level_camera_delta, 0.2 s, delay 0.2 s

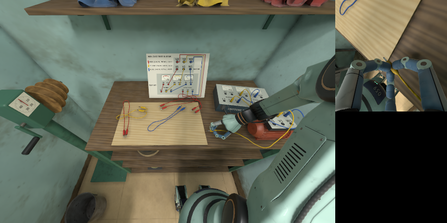R 255 571 297, -57 82 4, 82 57 -5, 7, tips 0 -9 130, 12 5 133, -12 5 132. Base. Camera 1521, 0 80 60, 100 0 0

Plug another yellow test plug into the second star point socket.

R503460501499501496493t500502499i491497494m509497494 B500500500
